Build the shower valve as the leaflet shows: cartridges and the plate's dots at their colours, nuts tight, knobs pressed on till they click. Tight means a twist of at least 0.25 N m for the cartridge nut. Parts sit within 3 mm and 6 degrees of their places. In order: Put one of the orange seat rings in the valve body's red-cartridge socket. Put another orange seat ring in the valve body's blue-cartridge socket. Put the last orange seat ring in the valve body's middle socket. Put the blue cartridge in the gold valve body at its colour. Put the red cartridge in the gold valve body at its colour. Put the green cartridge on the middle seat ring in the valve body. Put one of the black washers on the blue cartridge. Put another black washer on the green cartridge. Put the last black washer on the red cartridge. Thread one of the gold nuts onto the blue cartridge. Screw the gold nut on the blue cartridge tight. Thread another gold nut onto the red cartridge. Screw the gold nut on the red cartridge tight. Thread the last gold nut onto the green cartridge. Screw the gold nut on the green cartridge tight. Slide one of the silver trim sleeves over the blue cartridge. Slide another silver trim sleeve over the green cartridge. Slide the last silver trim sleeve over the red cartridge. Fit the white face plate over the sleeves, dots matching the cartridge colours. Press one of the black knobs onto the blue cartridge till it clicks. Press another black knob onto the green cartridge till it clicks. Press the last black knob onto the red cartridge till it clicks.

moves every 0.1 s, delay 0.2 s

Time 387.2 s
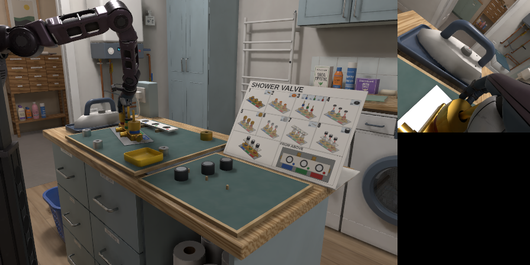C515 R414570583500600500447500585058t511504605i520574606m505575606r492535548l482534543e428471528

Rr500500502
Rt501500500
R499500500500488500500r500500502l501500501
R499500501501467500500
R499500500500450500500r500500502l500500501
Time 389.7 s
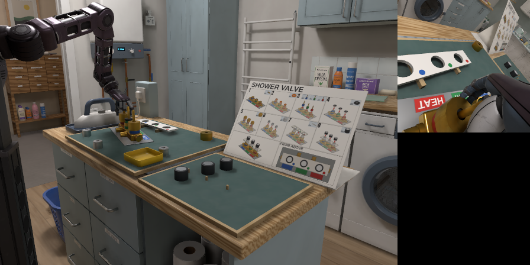C515 R414570583500600499598500478059t513503605i520575605m505575606r492534555l482533550e403467560

R499500499501443500500
R499499500501445500500
R500499500500446500500e530499467
R500500499501455500500e534506461
R500500499501474500500
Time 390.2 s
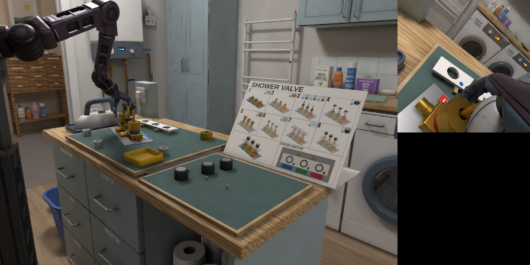C515 R414570584499600499574501568059t513503605i520575605m505575606r492534555l482533550e413464548

hold
hold
Rt500509500i500491500m500491500e504503497
Rt500512500i500489500m500488500
Rt500511500i500489500e505504495
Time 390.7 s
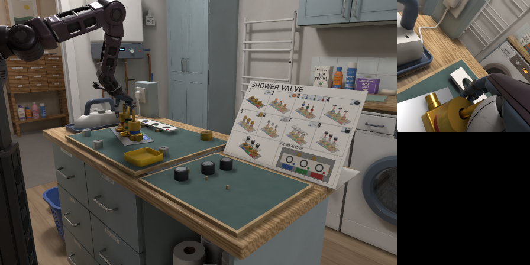C515 R414570583500600500556501583056t513505605i520573606m505573606r492534555l482533550e419465542

Rt500499500i500501500m500500499
R499500498t500504500i499501500m500499499r500500498l501500499
Rt501509499i499498499m500496498l501500498
Rr500500498
Rt500510498i499492499m500491498r500500498l501500498
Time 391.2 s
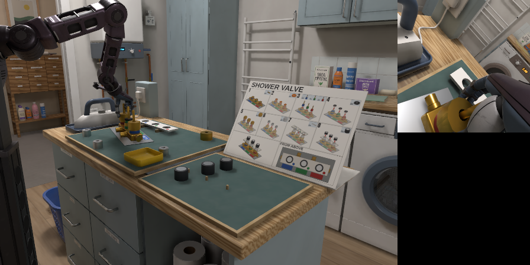C515 R414570584499600500556500583047t513511605i520571606m505571605r492534554l482533549e420466540

Rt500510499i499492500m500490499r500500498l500500498
Rr500500498
Rt500511499r500500498l500500498
R499499499500501500500m500492499r500500498
R499499499500518500500e505510499
R499500499500539499500r500500498l500501498
R499500498500553500500e499521514
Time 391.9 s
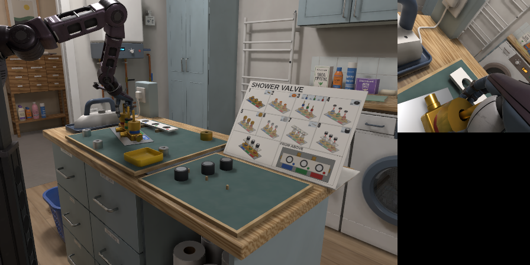C515 R414570584499600500568500573046t513511604i520569606m506570606r492534550l482533545e420467540

R499500498499557500500e490516523
R499499498499557500500r500501499l500501499e480506530
R499499498499556500500e470497535
R498499498500557500500e467496534
R498499498500557500500e472499527
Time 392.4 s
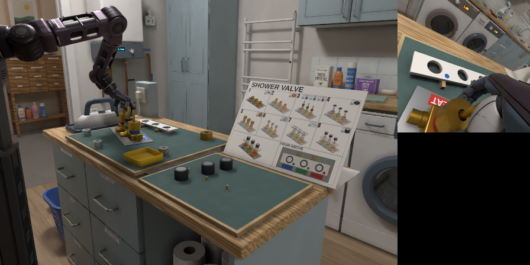C515 R415570584500600500600500495046t514510605i520569606m506569606r492535548l482535543e414472552

R498499497500558500500t498512498i499494499r499501499e477504522
R498499497499557500500e481507518
R498499498500558500500e487511514
R497499498500558500500e495514508
R497499498500557500500e501514503
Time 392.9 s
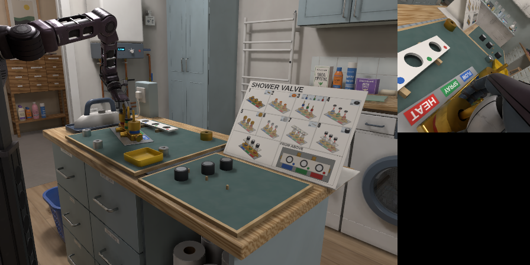C515 R415570584501600500550499414046t514510604i521568605m506569606r491536547l482535543e403474563

R498499498500556501500
R497499498500557501500e515515492
R497499498501557501500
R497498499500557500500
R498498499500557500500
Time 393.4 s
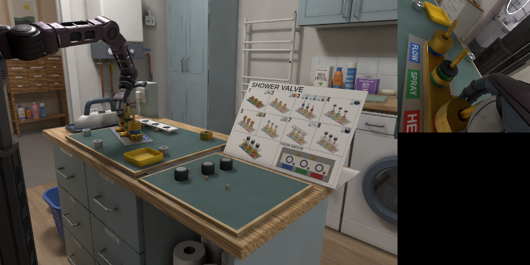C515 R415570583500600500456500410046t514510604i521568605m506568605r491536547l482535543e407481561

R498498499500557500500
R498498499501557500500
R498498499501557500500
R497498500500557501500
R497499500500557501500
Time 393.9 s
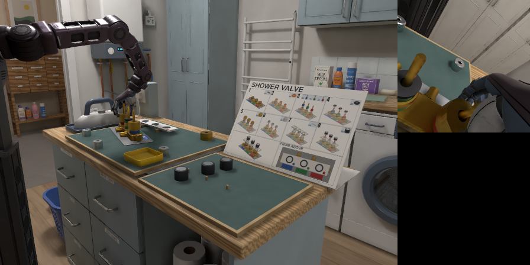C515 R415570583501600500401501487046t513510604i520568605m506568606r491536547l482535543e420479546

R498498500500557500500t500513499i500496500
R498498500500557500500
R499498500500556500500t500511499i500497500m499495499
R499499499500539500500t500505500i499499500m500498500
R499499499500518499500t501499500i499501500m500501500
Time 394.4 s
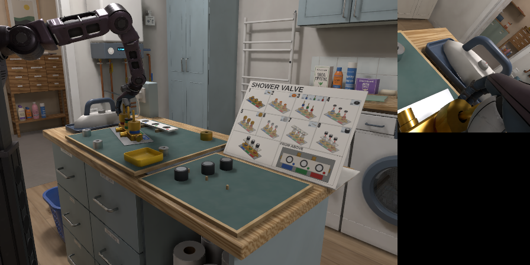C515 R414570584499600500434500576046t511509604i521567605m506568606r491536547l482535543e427471531

Rt501497500i500503500m500502500
Rt501495500i500505500m500504500
Rt501494500i500507500m500506500r500500501l500499503
Rt501496500i500505500m500505499r500498505
Rt501499500l500498505
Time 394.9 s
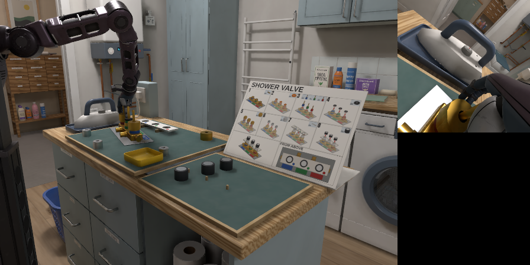C515 R414570583500600500447500585056t512505604i520573605m506573606r491536547l482535543e428471528

Rm500500499r500499503
Ri499500500r500500502l500500502
R499500500500499500500r500500502l501500501
R499500500500482500500l501500501
R499500500500461500500r500500502l501500501
R499500500500447500500l500500501
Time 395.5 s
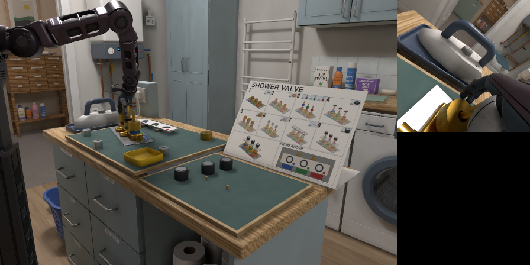C515 R414570583500600500445500584059t513503604i520575605m506575605r491534553l482533548e427471530

R499500500500443500500r500500502l500500501
R499500499500443500500e492522525
R499500498499443500500
R499500499499444500500
R499499499500443500500e477512534
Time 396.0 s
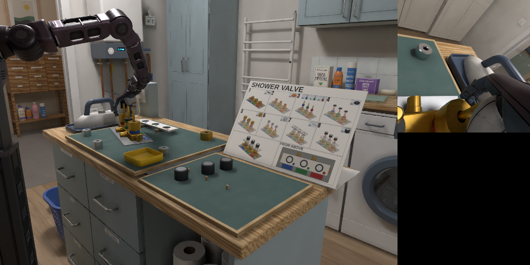C515 R414570584500600500400500508059t513504604i520575605m506575605r491534556l482533550e423479543

R498499499500444500500
R497499500500443500500
R498500500500444500500e471498528
R499499499500443500500e469490526
R499499499500444500500
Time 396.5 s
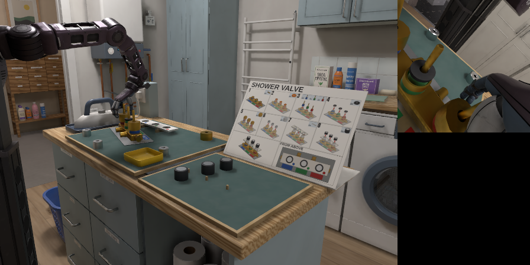C515 R414571584500600500438500421059t513504604i520575605m506575605r491534556l482533550e410482559

R499499499500443500500
R499499499500443500500
R499498499500444500500e486480503
R499498499500443500500e495482497
R500499498501443500500e503484492
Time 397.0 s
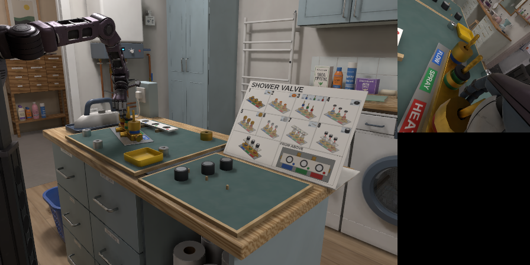C515 R414571583499600499531499405059t513504604i520575605m506575605r491534556l482533550e399474565

R500500499501443500500e510487488
R500499499501443500500e510488488
R499499500501443500500e516491484
R499499500501443500500
R499500500501443500500
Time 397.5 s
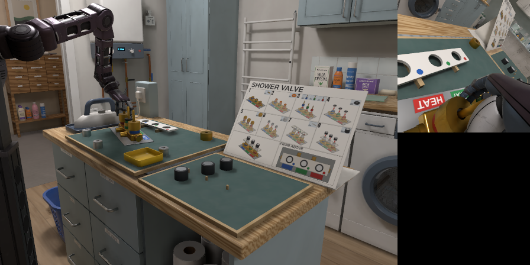C515 R414570583499600499596500473059t513504604i520575605m506575605r491534556l482533550e403467560

R499499500501443500500
R499499500501445500500
R500499499501448500500e534503462
R500500499501460499500e534508461
R500501499501480499500e523510474
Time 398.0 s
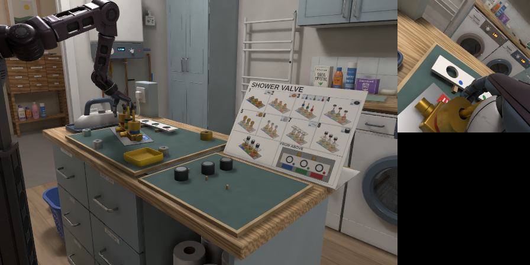C515 R414570584499600499576501565059t513504604i520575605m506575605r491534556l482533550e414464547

hold
R499500501500500500500
hold
hold
hold
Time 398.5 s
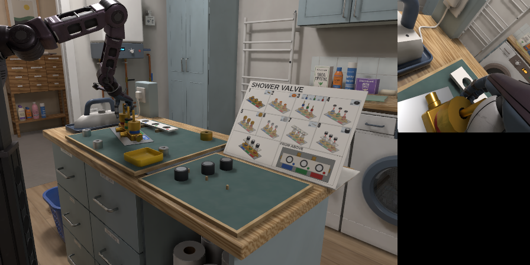C515 R414571583500600500556500583059t513504604i520575605m506575605r491534556l482533550e420466541

R500499500
Rt500502500i500499500m500499500
Rt500513500i500488500m500488500
hold
Rt500512500i500489500m500488500
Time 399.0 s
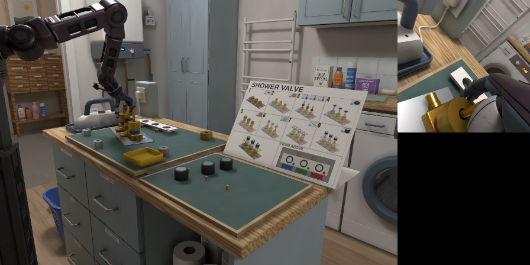C515 R414571583500600500556500583054t513506604i520573606m506573605r491534556l482533550e420466541

Rt500506500i500499500m499498500r500500499
Rt501521497i499493499m499492498r500500498l501500498
Rt503533491i499486497m499486495
Rt503534490i499483497m500483495r500500497
Rt504535489i498480496m500480494l501500498
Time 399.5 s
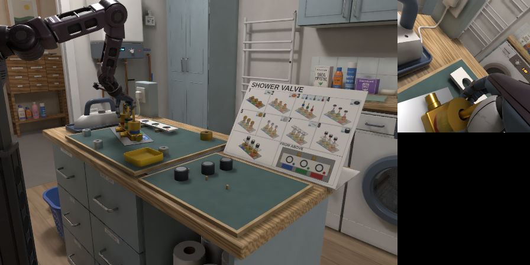C515 R414570583500600500556500583045t512512605i520569605m505570605r491534554l482533548e420466541

Rr500500498
Rr500500498l500500498
Rr500500498l500500498
R499499500500505500500e503504498
R499499501500524500500r500500498l500501498e506514499
R499500500500544500500
R499500499500555499500e498521516
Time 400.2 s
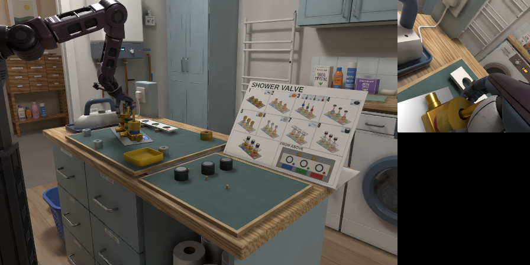C515 R414570583499600500561501579044t512512605i520569605m505569605r492533550l482533545e421468540

R499499499499558499500m500481495r500501498l500501499e487514526
R499499499499558499500e473501536
R499499499500557500500e466494537
R499499498500557499500e467495533
R499499498500557499500e474501525
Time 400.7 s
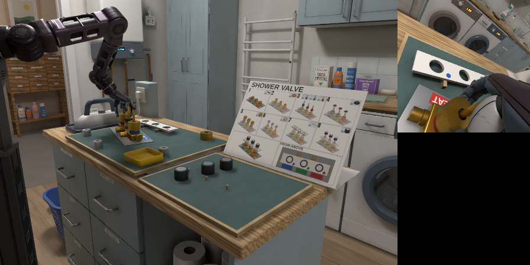C515 R414571584500600499600500498044t513512605i520568605m505569605r492534548l482535543e413473553

R499499498500557500500e481506519
R499499498500557500500i498481497r500501499e485508515
R499499498500557500500e488511513
R498499498499557500500e493513509
R498499498500558500500e502515503
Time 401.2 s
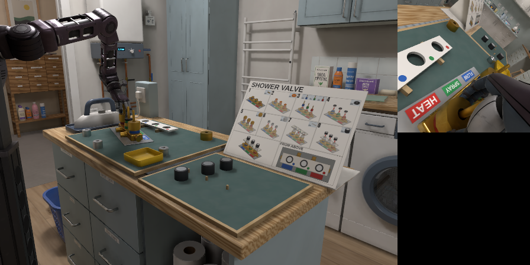C515 R414571584500600500553500415044t514512605i520568605m505568605r492535547l482535543e403475563

R498499498500558500500
R498499498500557500500t501536488m500483495r500501500
R498499498500556501500
R498499498500557501500
R498499498500557500500
